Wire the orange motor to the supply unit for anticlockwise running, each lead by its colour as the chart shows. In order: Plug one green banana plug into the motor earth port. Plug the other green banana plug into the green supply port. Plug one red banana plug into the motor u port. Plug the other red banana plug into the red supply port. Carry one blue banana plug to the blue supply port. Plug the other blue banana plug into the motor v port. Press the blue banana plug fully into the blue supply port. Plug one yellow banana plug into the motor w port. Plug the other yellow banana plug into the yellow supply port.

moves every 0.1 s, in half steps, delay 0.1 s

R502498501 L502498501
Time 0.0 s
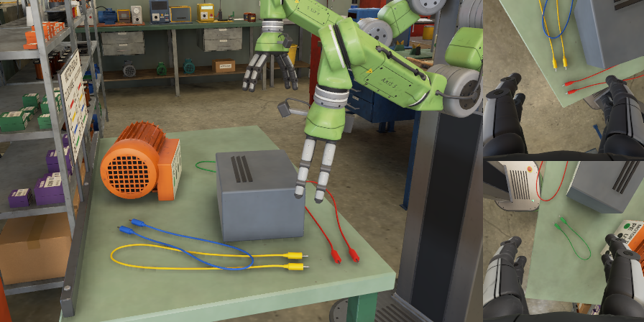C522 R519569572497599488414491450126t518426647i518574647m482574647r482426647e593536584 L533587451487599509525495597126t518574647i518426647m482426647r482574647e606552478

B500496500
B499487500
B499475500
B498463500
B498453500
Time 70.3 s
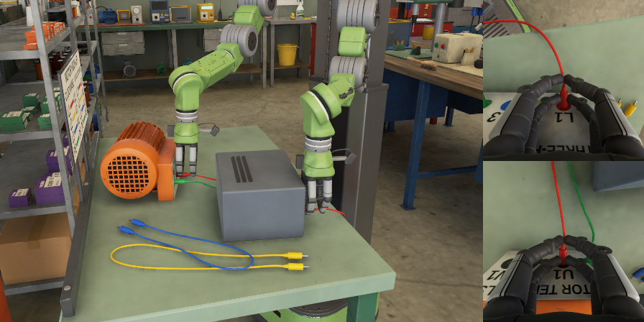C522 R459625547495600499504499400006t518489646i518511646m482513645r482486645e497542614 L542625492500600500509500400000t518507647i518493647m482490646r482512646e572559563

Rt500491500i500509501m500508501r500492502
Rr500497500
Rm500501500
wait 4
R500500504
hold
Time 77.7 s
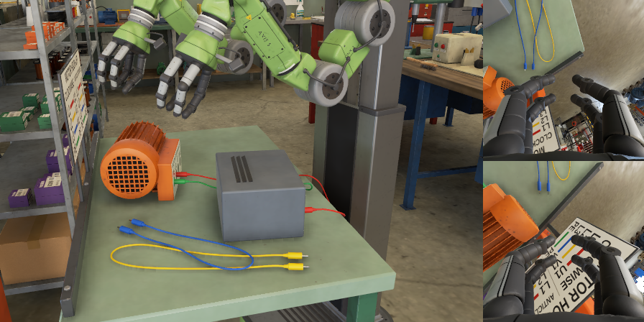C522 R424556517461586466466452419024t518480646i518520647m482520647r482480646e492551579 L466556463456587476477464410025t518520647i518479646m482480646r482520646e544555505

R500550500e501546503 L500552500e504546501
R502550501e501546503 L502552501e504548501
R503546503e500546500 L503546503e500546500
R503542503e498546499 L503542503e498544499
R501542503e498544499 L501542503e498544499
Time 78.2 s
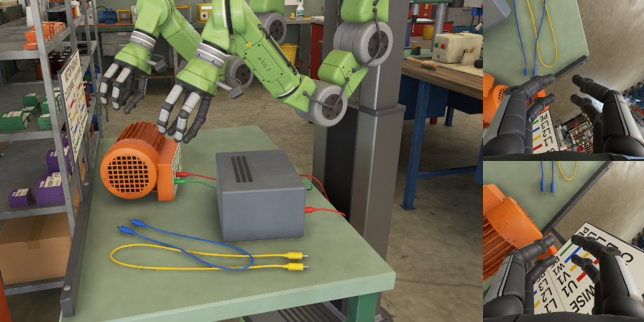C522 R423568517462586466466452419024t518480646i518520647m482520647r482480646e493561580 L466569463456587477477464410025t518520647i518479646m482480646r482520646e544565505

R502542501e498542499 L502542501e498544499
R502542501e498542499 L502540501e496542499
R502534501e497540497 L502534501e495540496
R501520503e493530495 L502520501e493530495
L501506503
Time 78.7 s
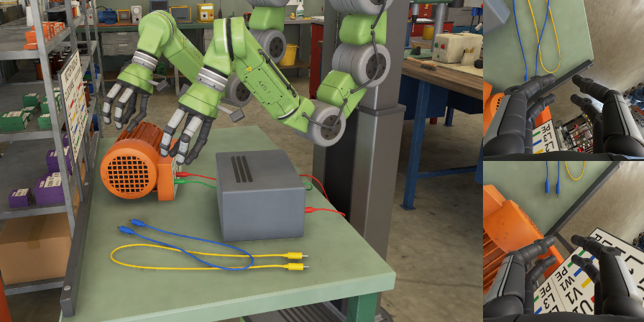C522 R423580517462586466466452419024t518480646i518520647m482520647r482480646e492573579 L466580463456587476477464410025t518520647i518479646m482480646r482520646e544577505

hold
hold
hold
R502500501
L499502502501500498500
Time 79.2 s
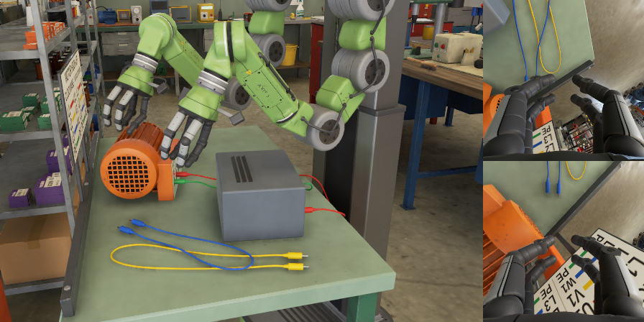C522 R423581517462586466466452419024t518480646i518520647m482520647r482480646e492575579 L466581463456587476477464410025t518520647i518479646m482480646r482520646e544579505

L492508505501502496500
L480520514503504492500
L466536524504506484500
L450548531506508477500
L439558538510510474500
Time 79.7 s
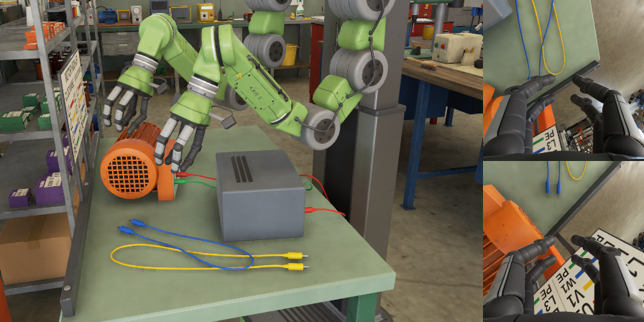C522 R424581517461586466466452419024t518480646i518520647m482520647r482480646e492575579 L460587466464591480471469410025t518520647i518479646m482480646r482520646e537577504

L434564542510512472500
L431568543510512472500
L432568541512512473500
L432568541514514473500
L439566539513512477500
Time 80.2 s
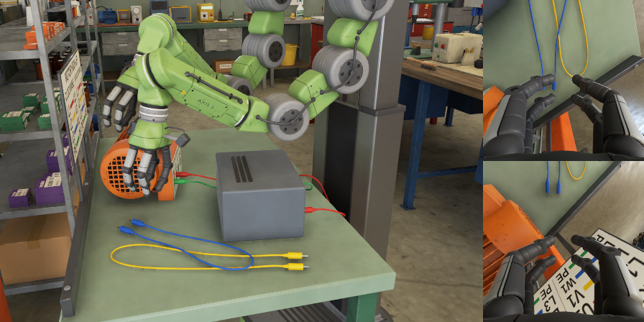C522 R423581517462586466466452419024t518480646i518520647m482520647r482480646e492575579 L444604476486599492457487411025t518520647i518479646m482480646r482520646e521571503

L456566528508508484500
L474560518505506491500
L490544509
L499526502
L503510499
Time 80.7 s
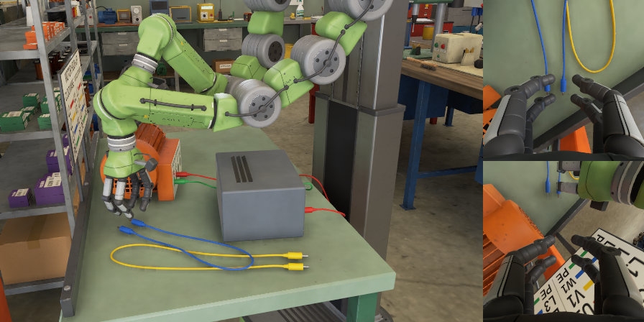C522 R423581517462586466466452419024t518480646i518520647m482520647r482480646e492575579 L433621483501600500449500414025t518520647i518479646m482480646r482520646e508564502

hold
hold
L502500501
hold
hold
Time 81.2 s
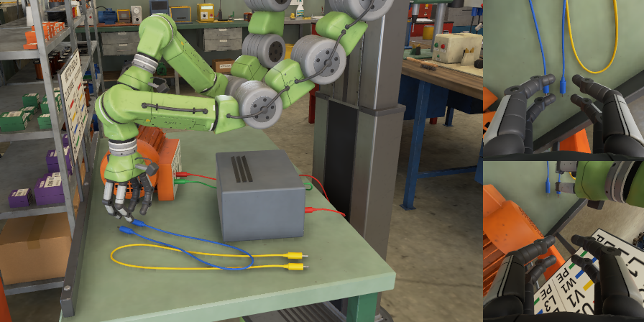C522 R423581517462586466466452419024t518480646i518520647m482520647r482480646e492575579 L433622483500600500449500414025t518520647i518479646m482480646r482520646e508564502

L504498499
hold
L503498499
hold
hold
L502506501
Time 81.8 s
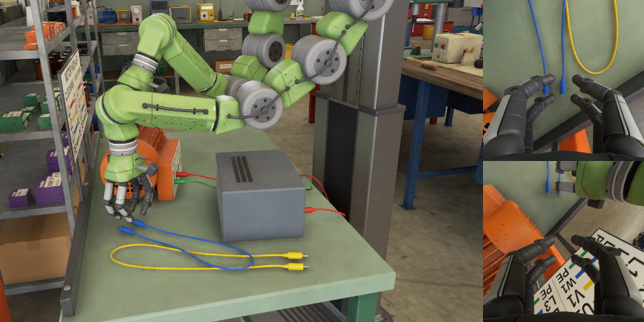C522 R423581517462586466466452419024t518480646i518520647m482520647r482480646e492575579 L434622482500600500449500414025t518520647i518479646m482480646r482520646e509564502

L501516503
L501530503
L501542503
L501542503500500500500
L501536503
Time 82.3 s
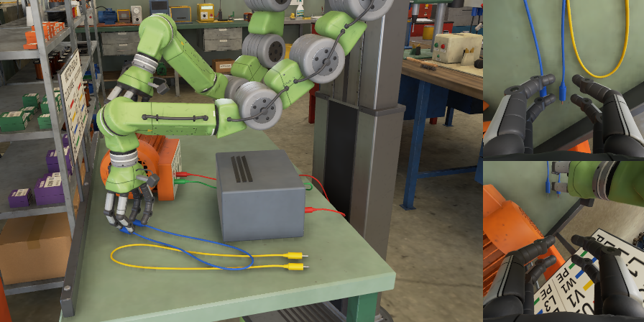C522 R423581517462586466466452419024t518480646i518520647m482520647r482480646e492575579 L433630483500600500449500414025t518520647i518479646m482480646r482520646e508565502

L502526501
L502518501
L504510501
Li500501501
Lt500496500i500504500m500504500r500496500
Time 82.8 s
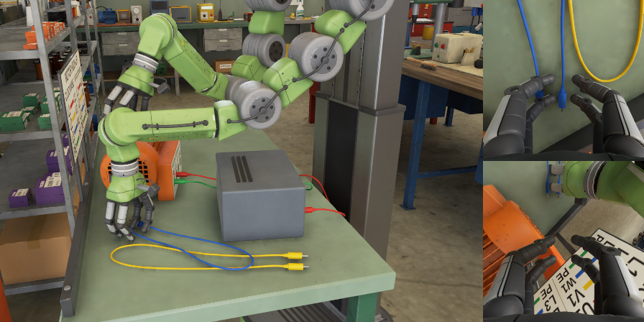C522 R424580517461586466466452419024t518480646i518520647m482520647r482480646e492575579 L433635483500600500449499414025t518520646i518480646m482480646r482520646e508564502

hold
Lt500495500
Lt500496500i500504500m500504500r500496500
Lt500496501i500503501r500496501
Lt500495501i500503501m500503501
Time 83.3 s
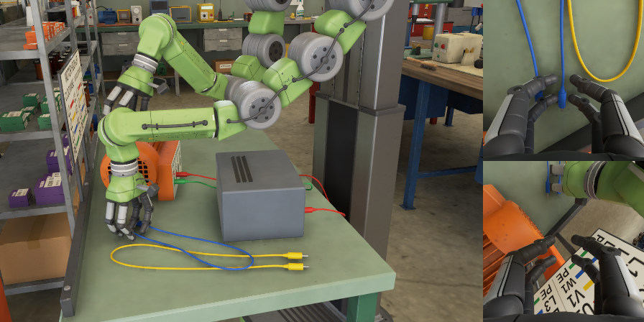C522 R423581517462586466466452419024t518480646i518520647m482520647r482480646e492575579 L433635483499600499449499414015t518516647i518484646m482485646r482515646e507564502

Lt500495500i500504500m500504500r500496500
Lt500494499i500505500m500504500r500494500
Lt500494500i500505500m500499500r500499500
Lt500495500i500505500m500499500
Lt500495500i500505500
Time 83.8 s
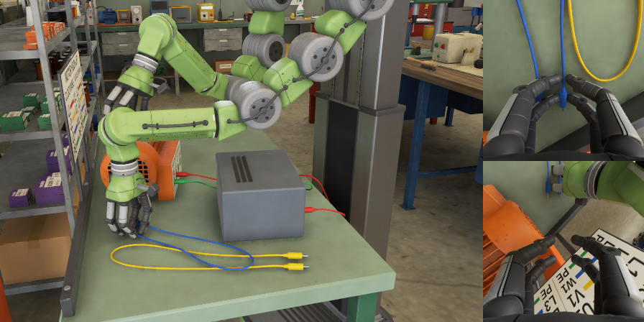C522 R423581517462586466466452419024t518480646i518520647m482520647r482480646e492575579 L433634483499600499449499414002t518508647i518490647m482485647r482513647e508564502

Lt500494500i500505500
Li500505500
Lt500493499i500506499
Lt500496498i500503498m500501499r500498499
Lt500492496i500509496m500507498r500492497
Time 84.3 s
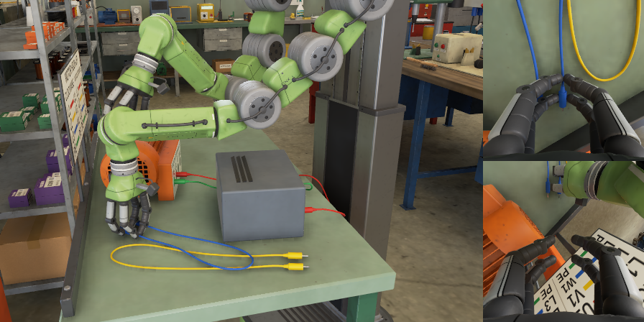C522 R423581517462586466466452419024t518480646i518520647m482520647r482480646e492575579 L433634483500600499449499414000t518506648i518491648m482485647r482513647e507564502

Lt500489495i500514494m500512496r500487495
L508512503503500499500t500488494i500516493m500514495r500486494
L508504503t500488495
L508490503
R503502497501500498500 L506468502
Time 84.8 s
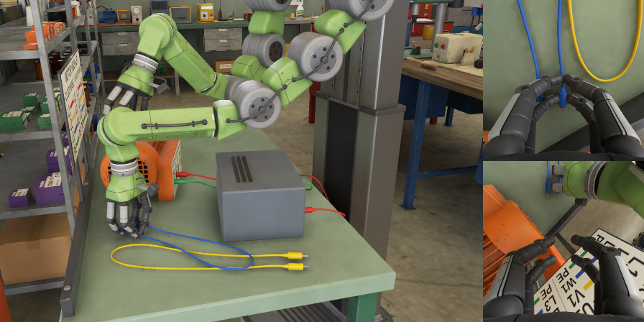C522 R423581517462586466466452419024t518480646i518520647m482520647r482480646e492575579 L433634483500600500449500414000t518506647i518491647m482487646r482511646e507564502

R507508492503500497500 L504444499499500502500
R512520483507502492500 L510430489495498507500
R519536471512504485500 L524424470491494512500
R526552458514504480500 L537432450489492517500
R529564449517504476500 L549452431488492521500
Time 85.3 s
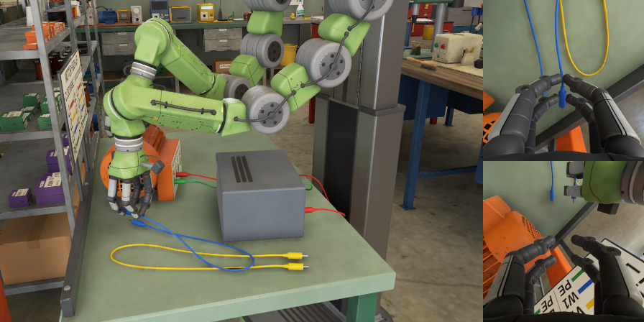C522 R426587512469591472461461416024t518480646i518520647m482520647r482480646e491574576 L436618479493600495452493413000t518506648i518491647m482487646r482511646e512567503

R529568443520504475500 L557464421485490522500
R531570443520504475500 L557470419485490524500
R531570445520504475500 L557472419485490524500
R531572445520506475500 L557470419484490526500
R525570454516504478500 L553472426487490525500
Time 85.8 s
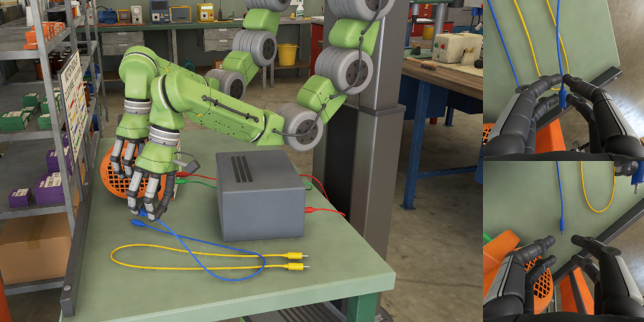C522 R436609495493600494450492414024t518480646i518520647m482520647r482480646e485565559 L452608454470593479465469412000t518505648i518491647m482487646r482511646e534579501

R519566471510502484500 L545476435488492521500
R511554487505502493500 L536482449490494516500
R503538497 L524488468492496510500
R501520503 L514490486495498507500
L505496498
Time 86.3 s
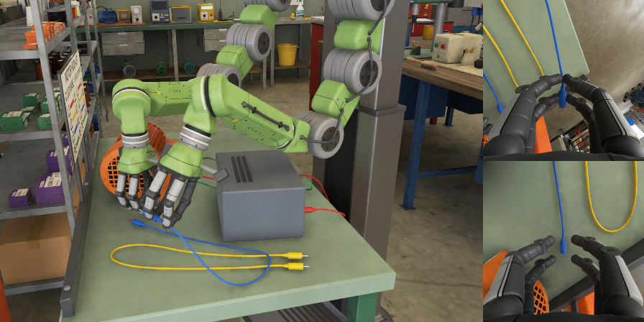C522 R439622491500600501449500414024t518480646i518520647m482520647r482480646e484562554 L460603442459586471474458413000t518505648i518491647m482487646r482511646e543582501

R501500503
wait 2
L501498503
hold
L501496504
hold
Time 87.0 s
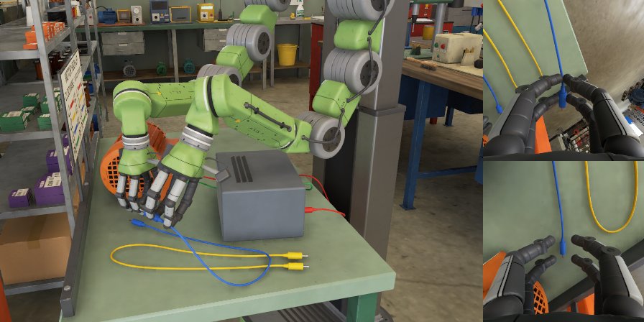C522 R439622491500600500449500414024t518480646i518520647m482520647r482480646e484562554 L460603442458586471475458413000t518505648i518491647m482487646r482511646e543582501

hold
hold
R501506504
R499516504
R499530504
R499542504501500498500
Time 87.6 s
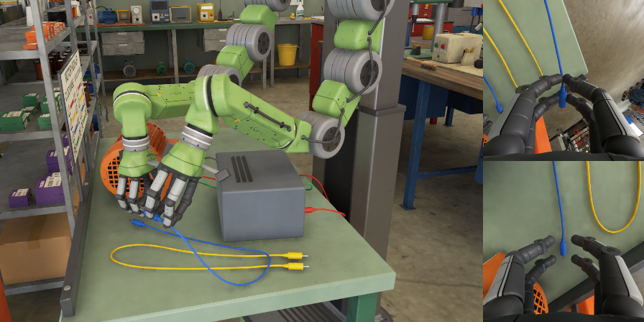C522 R438624491500600500449500414024t518480646i518520647m482520647r482480646e484563554 L460603442458586471475458413000t518505648i518491647m482487646r482511646e543582501

R500544506
R501536504
R503528503
R501518503497500501500
R501510503
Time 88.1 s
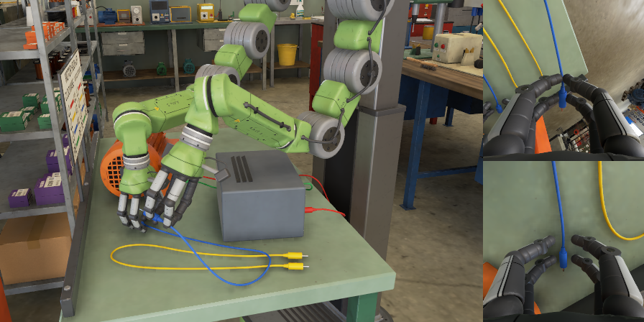C522 R438634492501600501449501414024t518480646i518520647m482520647r482480646e483562554 L460603442458586471475458413000t518505648i518491647m482487646r482511646e543582501

hold
Rt500504500i500496500m500496500r500504500
hold
hold
Rt500504500i500496500m500496500r500503500
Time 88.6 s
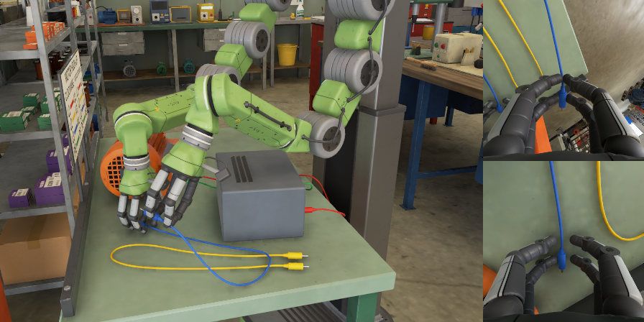C522 R438635491500600499449500414017t518483646i518516646m482517646r482482646e483562554 L460603442458586471475458413000t518505648i518491647m482487646r482511646e543582501

Ri500496501m500496501r500503501
Rt500504501r500503501
Rt500504500i500496500m500496500r500504500
Rt500504500i500495500m500495500r500505500
Rt500505500i500495500m500495500r500501500
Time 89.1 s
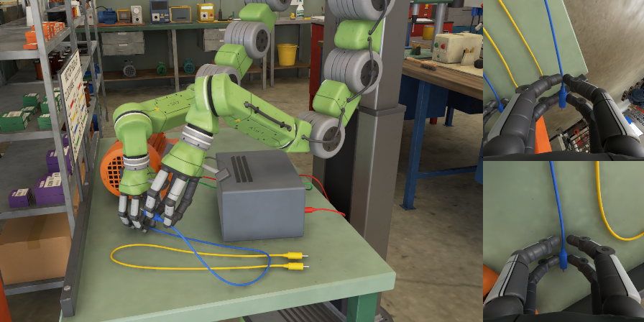C522 R438635491500600499449499414009t518488647i518512647m482513647r482485647e483562554 L460603442458586471475458413000t518505648i518491647m482487646r482511646e543582501

Rt500505500i500495500m500499500
Rt500505500i500495500r500499500
Rt500505500i500494500
Rt500504500
Rt500505498i500493497m500494498r500506498
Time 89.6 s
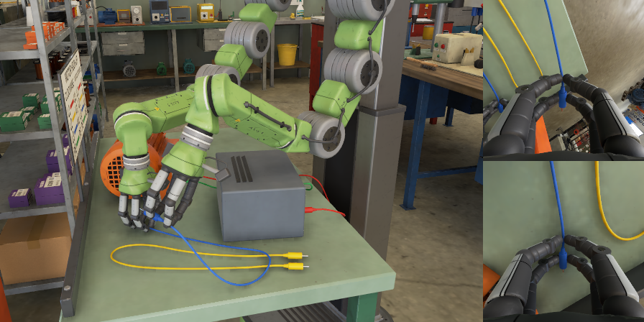C522 R438634491500600499449499414001t518492647i518509648m482513647r482484647e483562554 L460603442458586471475458413000t518505648i518491647m482487646r482511646e543582501

Rt500509496i500488494m500488496r500512496
Rt500512494i500484492m500485494r500516494
R504502508t500511495
R504486508m500486494r500514495
R504462506
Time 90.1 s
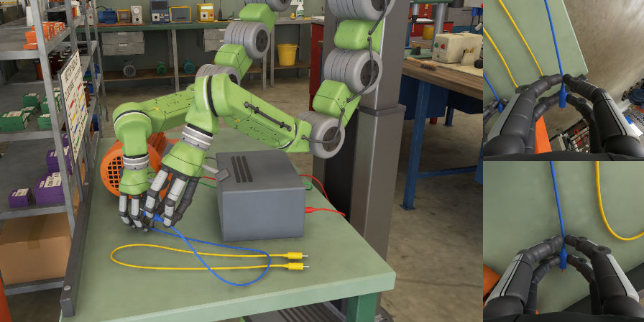C522 R438634491501600499449500414000t518493647i518509647m482511647r482487646e483563554 L460603442458586471475458413000t518505648i518491647m482487646r482511646e543582501

R503434503497498501500
R510418508495496502500 L504492499500498500500
R520402509492494504500 L510486497
R534398512490490505500 L517476487498496499500
R549402518486488508500 L527462478498494499500
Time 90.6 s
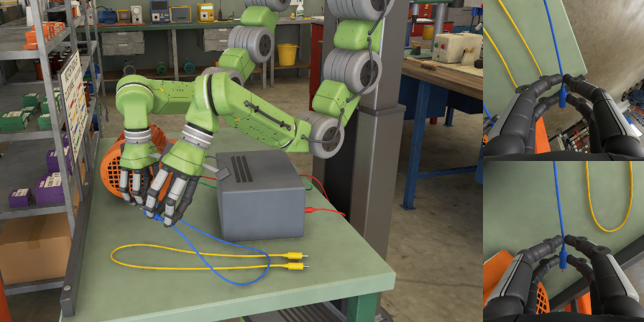C522 R440617492499600495451495413000t518493647i518509647m482511647r482487647e486565557 L461602441459586470475458413000t518505648i518491647m482487646r482511646e543582501

R562408523484486509500 L537446469499490497500
R570414523484486509500 L547436460499488497500
R572418524484486509500 L550430456499488497500
R574418525484484509500 L552428457499488497500
R574418525484484509500 L550428456499488497500
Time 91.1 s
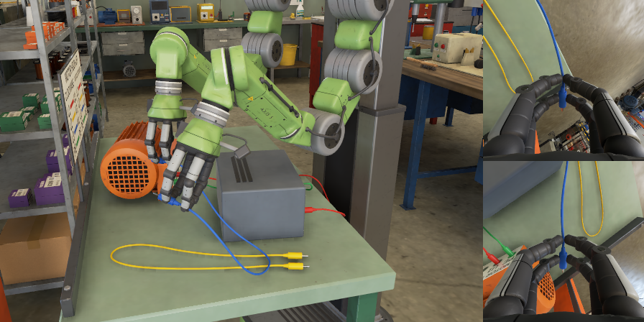C522 R456592497491597479463478410000t518493647i518509647m482511647r482487647e496570567 L471588432463586466483457411000t518505648i518491647m482487646r482511646e542578495

R574418525484486509500 L550430456498486499500
R570422523486486510500 L547434460498488499500
R562428523488488510500 L543442465499490497500
R551444519490490509500 L531454473499492497500
R534462512494494506500 L521470484498494499500
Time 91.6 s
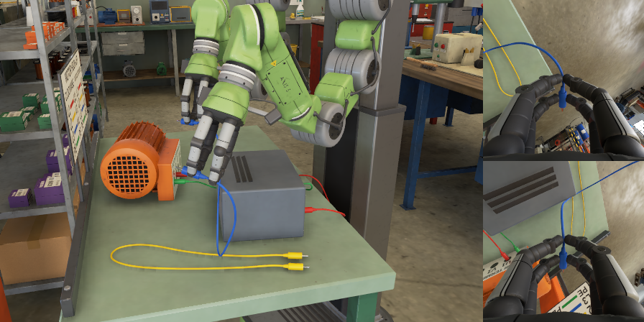C522 R475569503485591462479460411000t518493647i518509647m482511647r482487647e508566577 L485569419468586461493457410000t518505648i518491647m482487646r482511646e540568485

R518480509 L511484493
R507492505498498499500
L500496500500498500500
hold
hold
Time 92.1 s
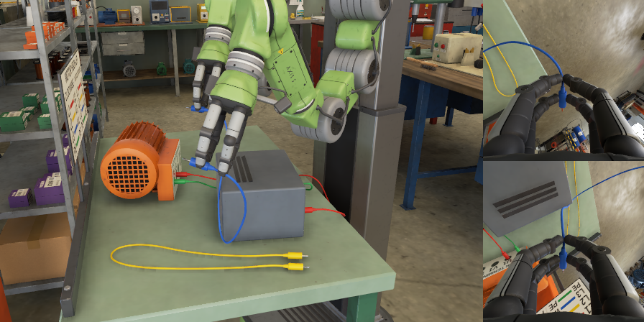C522 R479566504484590460482457411000t518493647i518509648m482511647r482487647e509565578 L487566417469586460494456410000t518505648i518491647m482487646r482511646e540567484

hold
hold
hold
L501498504
hold
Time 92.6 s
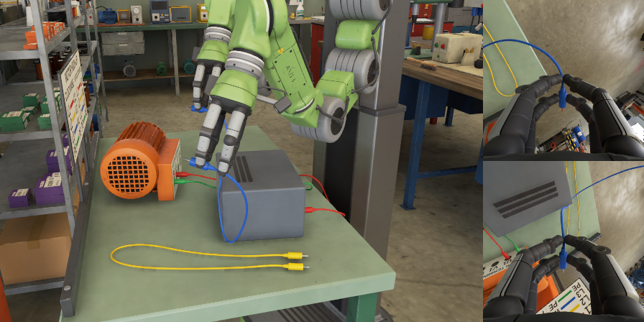C522 R479566504484590460482457411000t518493647i518509648m482511647r482487647e509565578 L487566417469586460495456410000t518505648i518491647m482487646r482511646e540567484

hold
hold
hold
hold
hold
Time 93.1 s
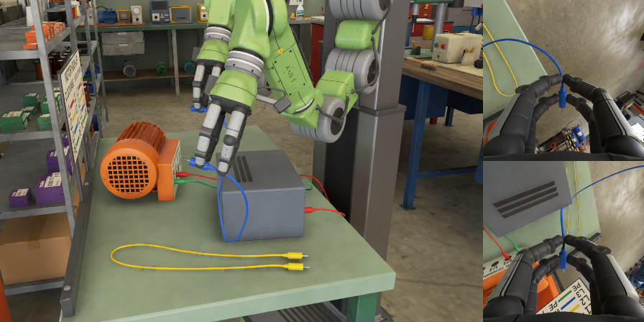C522 R479566504484590460482457411000t518493647i518509648m482511647r482487647e509565578 L487566417469586460495456410000t518505648i518491647m482487646r482511646e540567485

L501498503 B499499501
B493495504
B484489507
B476482511
B468476515
B460470519
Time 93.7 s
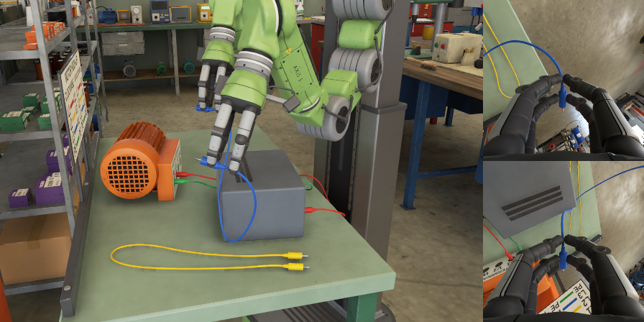C522 R485566510485590460484458411000t518493647i518509648m482511647r482487647e514565587 L495566424470586459497457410000t518505648i518491647m482487646r482511646e548567495

B455466521
B452464524
B449462526
B447460526
B447460526
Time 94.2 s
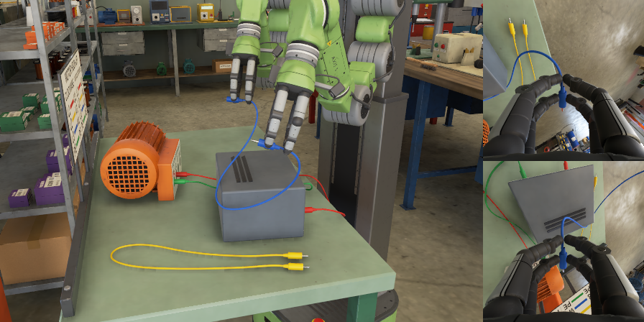C522 R503566533489590459492458410000t518493647i518509648m482511647r482487647e526565614 L521566448474586457505457410000t518505648i518491647m482487646r482511646e568567525

B447461526
B450462525
B454465522
B459470520
B465475517
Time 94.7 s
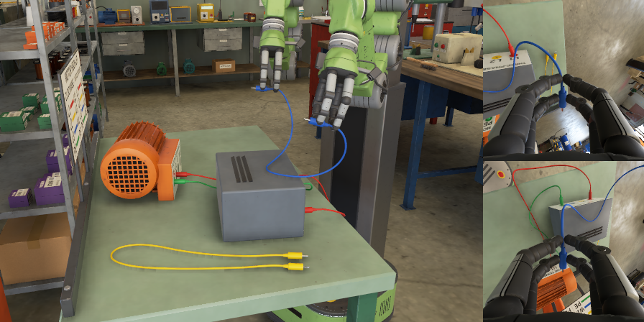C522 R519565558492590457500457410000t518493647i518509648m482511647r482487647e533565636 L545565475477586455513456411000t518505648i518491647m482487646r482511646e583567550

B473480513
B480485510
B488492506
hold
hold
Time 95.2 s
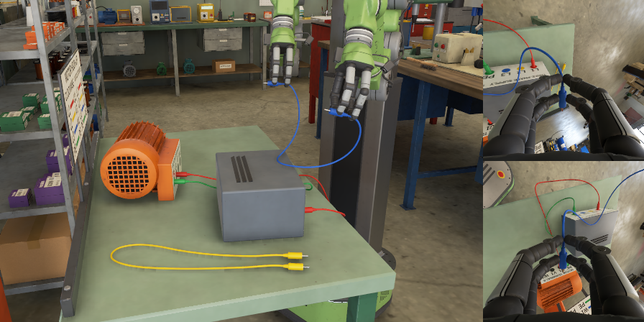C522 R527565572494590457504457410000t518493647i518509648m482511647r482487647e538565650 L556565490480586453517456412000t518505648i518491647m482487646r482511646e591567567

hold
hold
hold
hold
hold
